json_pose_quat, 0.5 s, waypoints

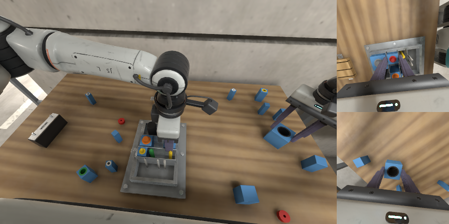R 432 -380 63, 0 0 -100, 73 69 0, 59. L 348 22 80, 0 0 -100, -100 0 0, 43. Base. Head 5 52. Camera 145 7 486, 62 6 -78, 10 -100 0
{"right": {"position": [0.432, -0.380, 0.063], "rotation": [0.002, 0.395, 0.919, 0.000], "gripper": 0.059}, "left": {"position": [0.348, 0.022, 0.080], "rotation": [0.000, -0.709, 0.706, 0.000], "gripper": 0.043}, "base": [0.000, 0.000, 0.000], "head": [0.095, 0.899]}

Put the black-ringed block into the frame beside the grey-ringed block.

{"right": {"position": [0.430, -0.360, 0.098], "rotation": [-0.002, 0.399, 0.917, -0.003], "gripper": 0.049}, "left": {"position": [0.356, 0.038, 0.105], "rotation": [0.001, -0.708, 0.706, -0.002]}}
